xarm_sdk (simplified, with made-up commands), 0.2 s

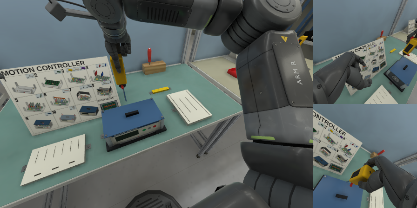R 518 -57 303, 1 -1 -100, 99 -15 1, 36, tips 16 21 124, 23 72 125, 5 73 125, -10 43 56, -22 42 51. L 547 314 305, -22 -60 -77, -94 33 0, 30, tips 15 -15 124, 15 -78 126, 6 -44 74, -10 -40 66, -22 -38 59. Base. Camera 101 -30 500, 65 -29 -70, -38 -92 3
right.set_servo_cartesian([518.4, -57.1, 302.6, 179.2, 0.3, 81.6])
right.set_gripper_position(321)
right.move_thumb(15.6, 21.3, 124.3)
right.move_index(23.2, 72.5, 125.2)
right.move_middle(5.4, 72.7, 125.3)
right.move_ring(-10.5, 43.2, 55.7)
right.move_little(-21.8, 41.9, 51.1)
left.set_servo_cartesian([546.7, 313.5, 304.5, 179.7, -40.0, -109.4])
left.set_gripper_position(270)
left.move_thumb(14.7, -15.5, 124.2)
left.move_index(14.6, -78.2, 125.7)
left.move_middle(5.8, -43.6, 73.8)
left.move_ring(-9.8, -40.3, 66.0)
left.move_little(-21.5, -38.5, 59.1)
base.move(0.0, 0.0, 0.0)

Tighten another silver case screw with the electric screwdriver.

right.set_servo_cartesian([519.1, -117.6, 299.6, 179.3, 0.4, 74.1])
right.set_gripper_position(185)
right.move_thumb(15.9, 46.1, 117.4)
right.move_index(22.4, 59.8, 122.3)
right.move_middle(5.2, 60.2, 121.3)
right.move_ring(-10.7, 43.3, 55.5)
right.move_little(-21.2, 41.6, 51.4)
left.set_servo_cartesian([546.4, 314.0, 304.8, 179.8, -40.0, -109.4])
left.set_gripper_position(269)
left.move_thumb(14.7, -14.9, 124.2)
left.move_index(14.5, -78.0, 125.7)
left.move_middle(5.8, -44.1, 73.2)
left.move_ring(-9.8, -40.4, 65.9)
left.move_little(-20.9, -38.8, 58.9)
